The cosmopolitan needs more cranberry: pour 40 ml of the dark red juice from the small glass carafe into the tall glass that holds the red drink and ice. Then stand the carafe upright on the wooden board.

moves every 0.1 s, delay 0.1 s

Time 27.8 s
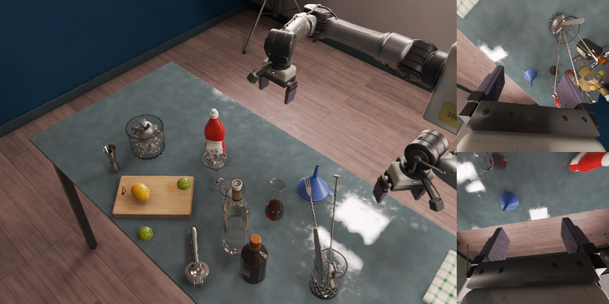C546 R540724525500600500428500570094e577699595 L610728426491599507402492485094e676700372

hold
R500497500 L500497500
R500490500e500491500 L500490500e500491500
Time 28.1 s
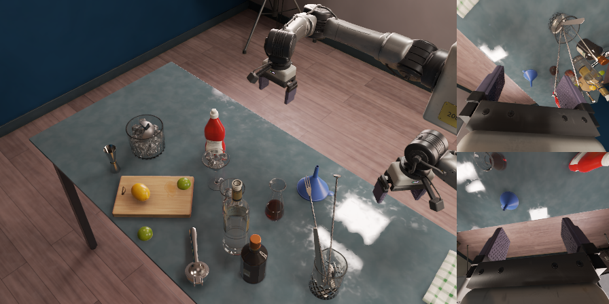C546 R540724525500600500428500570094e577699595 L610728426491599507402492485094e676700372

R500482500e500482500 L500482500e500482500
R500477500e500476500 L499477500e500476500
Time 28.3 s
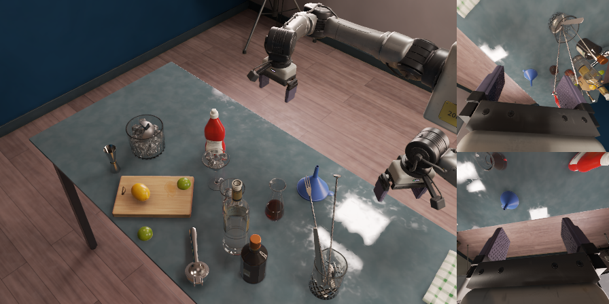C546 R540721525500600500428500570094e577698595 L610725426491599507402492485094e676699372

R500478500e500477500 L500478500e500478500
R500482500e500480500 L500482500e500481500
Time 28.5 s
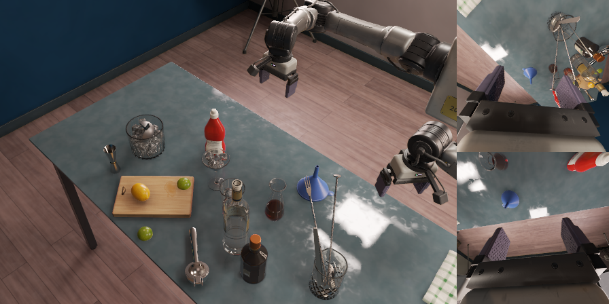C546 R540716525500600500428500570094e577693595 L610721426491599507402492485094e676694372

R500490500e500488500 L500490500
hold
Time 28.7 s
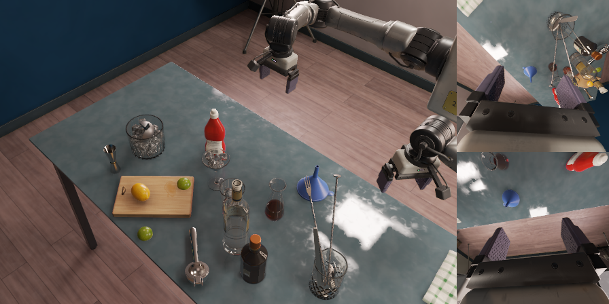C546 R540713525500600500428500570094e577689595 L610717426491599507402492485094e676689372

hold
hold
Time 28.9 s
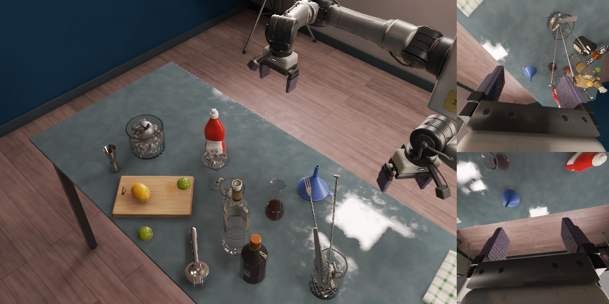C546 R540713525500600500428500570094e577688595 L610717426491599507402492485094e676688372

hold
hold
B504500500
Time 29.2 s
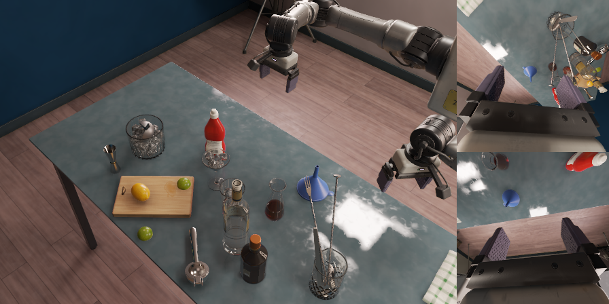C546 R540713525500600500428500570094e577688595 L610717426491599507402492485094e676688372

B512500500
B523500500
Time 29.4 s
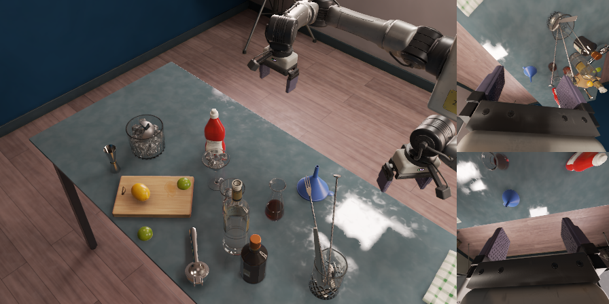C546 R540713525500600500428500570094e577688594 L610717426491599507402492485094e676688372

B534500500
B544500500
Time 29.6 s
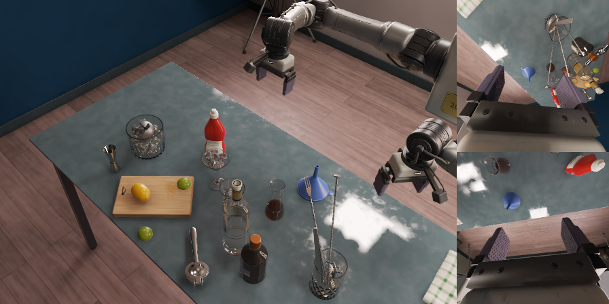C546 R536713521500600500428500570094e574688592 L606717422491599507402492485094e673688369

B553500500
B559500500
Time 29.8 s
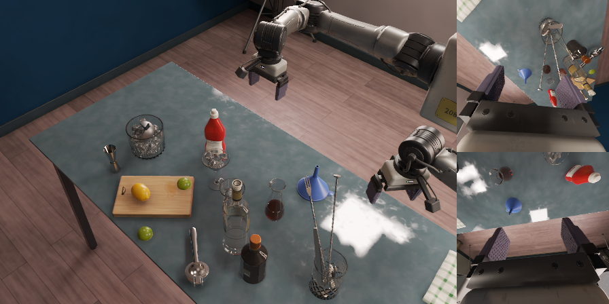C546 R529713514500600500428500570094e568688586 L599717415491599507402492485094e667688363

B565500500
B569500500
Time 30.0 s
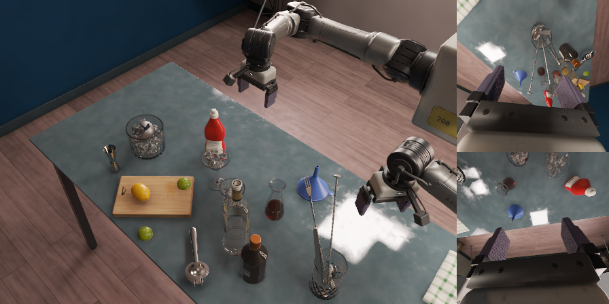C546 R520713505500600500428500570094e560688577 L590717406491599507402492485094e659688355

B571500501
B572500501
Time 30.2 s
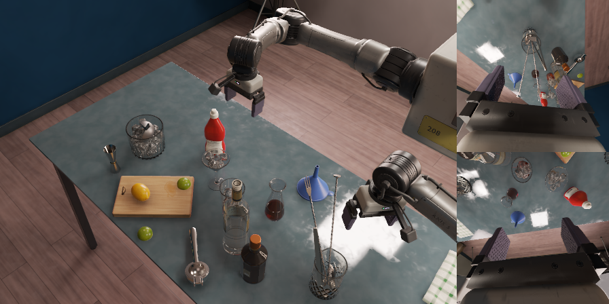C546 R510713495500600500428500570094e550688567 L580717395491599507402492485094e649688345

B571500500
B568500500
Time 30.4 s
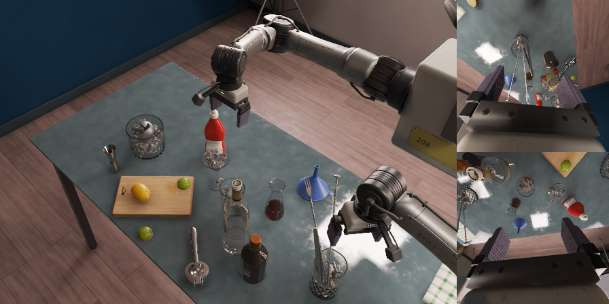C546 R500713484500600500428500570094e539688556 L570717385491599507402492484094e639688334

L500500500 B563500500
B558500500
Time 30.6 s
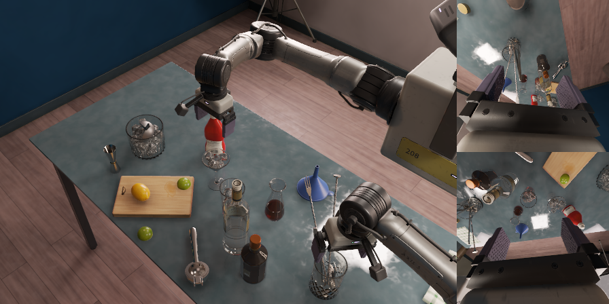C546 R490712474500600500428500570094e529688546 L560717374491599507402492484094e629688324

B550500500
B542500500
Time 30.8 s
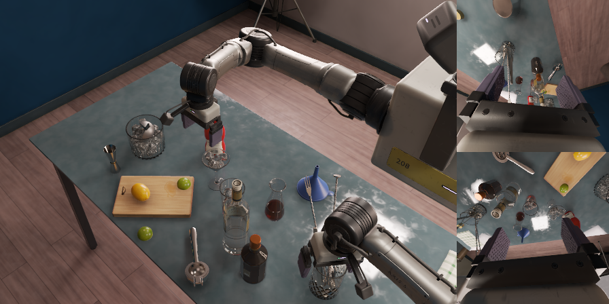C546 R482712466500600500428500570094e521688537 L552717366491599507402492484094e620688315

B532500500
B522500500
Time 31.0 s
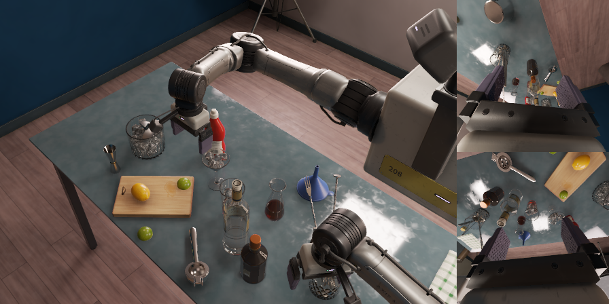C546 R477712461500600500428500570094e514688531 L547717361491599507402492484094e614688308

B510500500
hold
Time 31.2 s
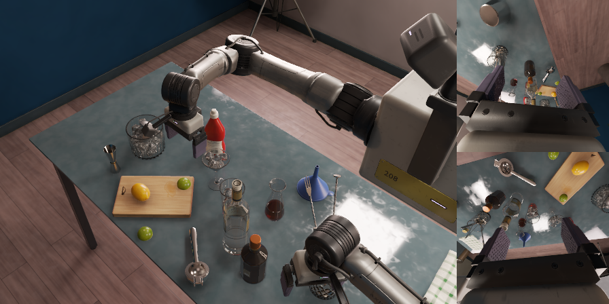C546 R473712457500600500428500570094e511688527 L543717357491599507402492484094e610688305

hold
hold
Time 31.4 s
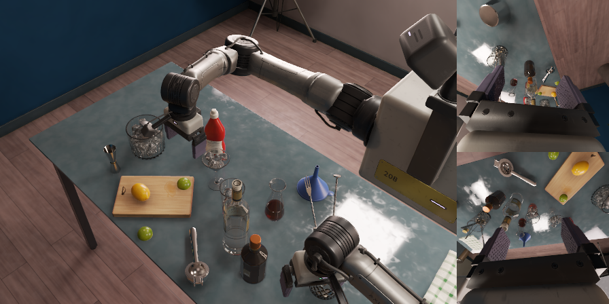C546 R474713457500600500428500570094e510688526 L543717358491599507402492484094e610688304

hold
hold
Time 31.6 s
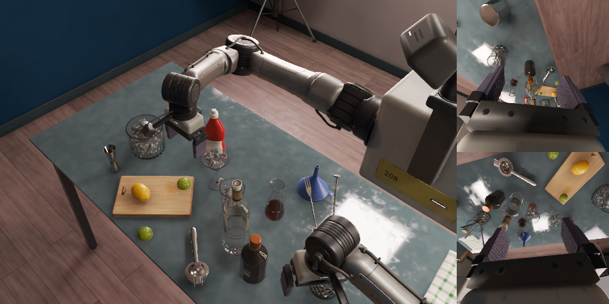C546 R474713457500600500428500570094e511688527 L544717358491599507402492484094e610688304

hold
R503504502498499500500
R507510504496497499500
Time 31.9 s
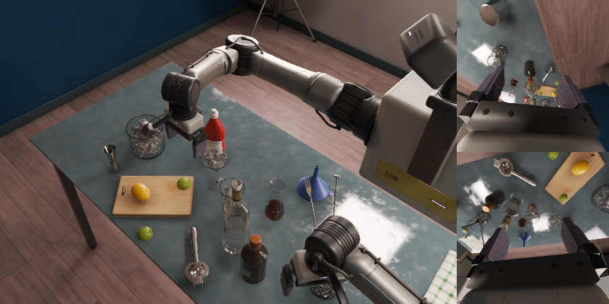C546 R474713457500600500428500570094e510688527 L544717358491599507402492484094e610688304

R511516507494495499500
R514520509492493498500
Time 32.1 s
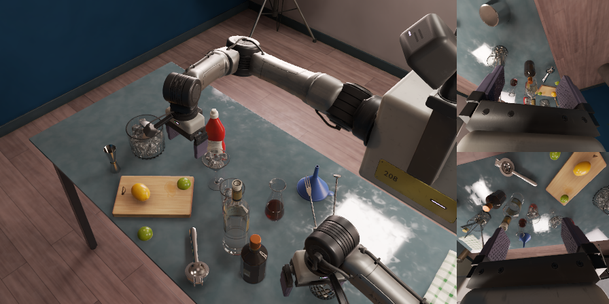C546 R475714458501600497427502568094e512691528 L543717358491599507402492484094e610688304

R517525513490491498500
R521528515488489499500
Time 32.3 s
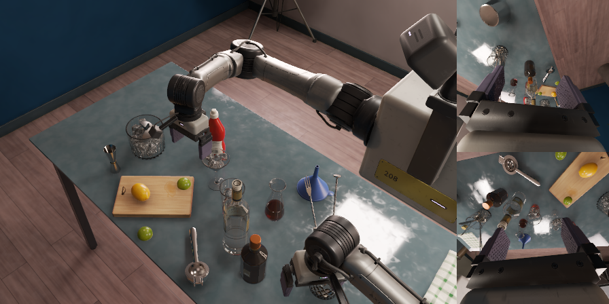C546 R477718460502600492424506565094e516696531 L543717358491599507402492484094e610688304

R524529517487488499500
R524527518487489499500e542539517
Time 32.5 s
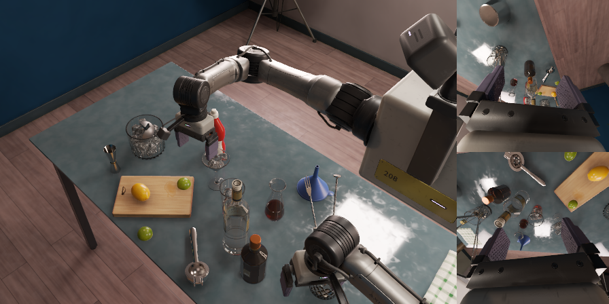C546 R482724463504599484419512558094e522704535 L543717358491599507402492484094e610688304

R524526519487489500500
R525526520488489501500
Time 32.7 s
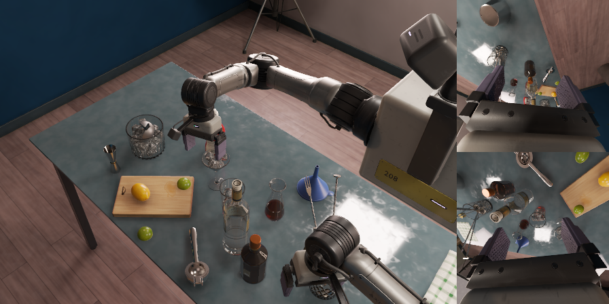C546 R486730466506597475415518550094e531712539 L543717358491599507402492484094e610688304

R526525520487489501500
R526525520487489501500
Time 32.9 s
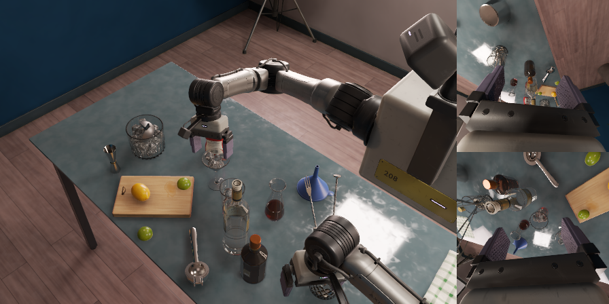C546 R490733469507595469412521543094e541720541 L543717358491599507402492484094e610688304

R526525521487489502500
R527525521487490502500
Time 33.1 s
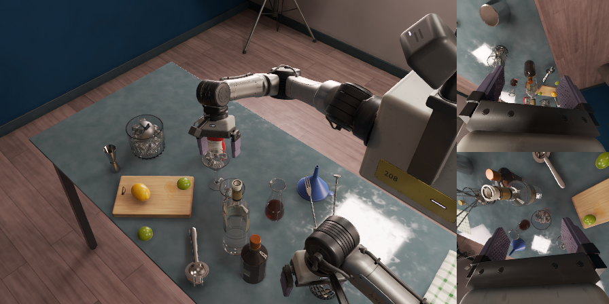C546 R497740474510591459408524532094e551727542 L543717358491599507402492484094e610688304

R528525520487490503500
R527526520487490503500
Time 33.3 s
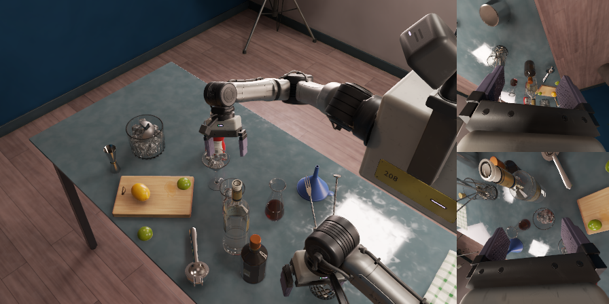C546 R502745479511587451406525523094e562733542 L543717358491599507402492484094e610688304

R527527520488490504500
R527528520488491504500
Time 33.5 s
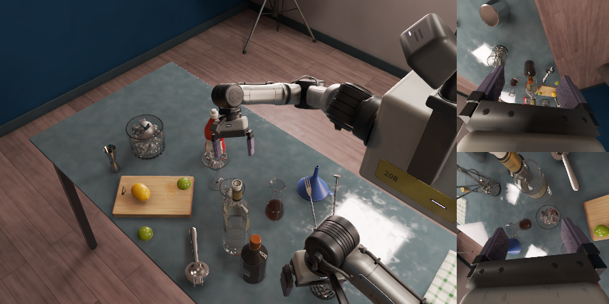C546 R508750483513582444404525513094e573737541 L543717358491599507402492484094e610688304

R527529519488491504500
R527531517488491505500
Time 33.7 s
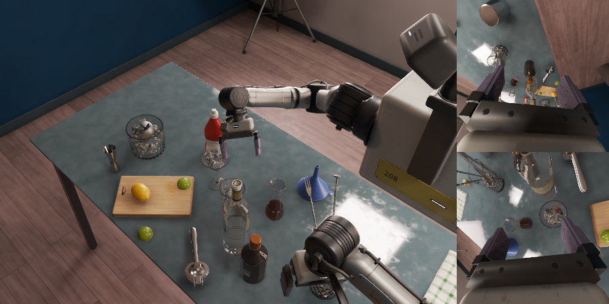C546 R514756487515577438403522505094e582741539 L543717358491599507402492484094e610688304

R527533516488491505500
R527535516488492506500
